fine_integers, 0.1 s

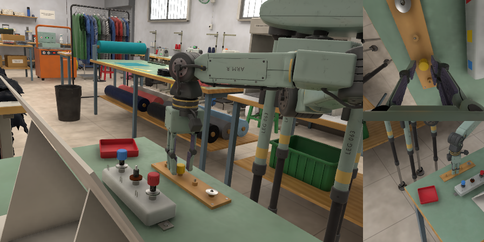R 575 -174 839, 0 0 -100, 84 -54 0, 35. Camera 1133 233 1143, -77 -58 -27, -61 79 7
57465,-17410,83895,-27604,-14998,51,3478

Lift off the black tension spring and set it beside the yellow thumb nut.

57468,-17413,85013,-27612,-15008,42,3477
